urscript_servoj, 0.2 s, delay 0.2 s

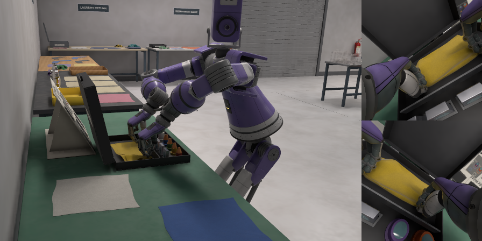R joints 96 28 -92 113 33 -85 89, 486 -12 25, 0 0 -100, 100 0 0, 0, tips 17 40 123, 23 49 123, 8 47 126, -10 43 56. L joints -52 133 49 122 35 -57 100, 486 163 25, 0 0 -100, -100 -1 0, 0, tips 17 -37 123, 23 -52 124, 8 -46 125, -10 -43 56. Torso joints 433. Base. Camera 843 1492 556, -34 -90 -27, -94 34 3
servoj([1.6747, 0.4813, -1.6058, 1.9695, 0.5711, -1.4859, 1.5473]) # right
rq_move(255) # right
set_thumb([0.017, 0.040, 0.123]) # right
set_index([0.023, 0.049, 0.123]) # right
set_middle([0.008, 0.047, 0.126]) # right
set_ring([-0.010, 0.043, 0.056]) # right
servoj([-0.9132, 2.3249, 0.8532, 2.1294, 0.6153, -0.9918, 1.7457]) # left
rq_move(255) # left
set_thumb([0.017, -0.037, 0.123]) # left
set_index([0.023, -0.052, 0.124]) # left
set_middle([0.008, -0.046, 0.125]) # left
set_ring([-0.010, -0.043, 0.056]) # left
set_torso([0.433])
set_base([0.000, 0.000, 0.0000])

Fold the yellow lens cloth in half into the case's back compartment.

servoj([1.7037, 0.4932, -1.5749, 1.9627, 0.6137, -1.4672, 1.4965]) # right
rq_move(254) # right
set_thumb([0.017, 0.048, 0.120]) # right
set_index([0.022, 0.048, 0.123]) # right
set_middle([0.005, 0.040, 0.121]) # right
servoj([-0.8537, 2.3193, 0.8476, 2.1123, 0.6822, -0.9363, 1.6561]) # left
set_thumb([0.017, -0.047, 0.119]) # left
set_index([0.022, -0.050, 0.123]) # left
set_middle([0.005, -0.041, 0.121]) # left
